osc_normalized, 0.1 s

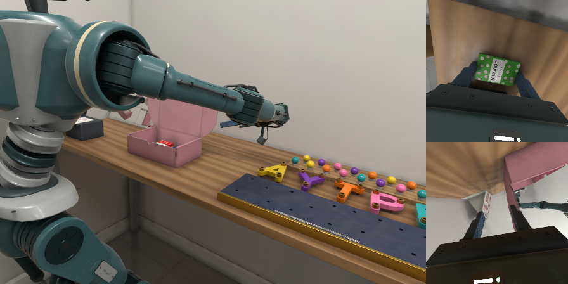R 576 -229 136, -2 94 -35, -99 2 11, 56. L 423 498 14, 0 12 -99, 100 -8 -1, 83. Base. Camera -376 -691 408, 83 46 -31, 50 -86 7

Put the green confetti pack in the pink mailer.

[0.000, 0.000, 0.000, 0.000, 0.000, 0.000, -0.02, 0.006, -0.002, 0.059, 0.000, 0.000, 0.000, -0.26, 0.000, 0.000, 0.000]
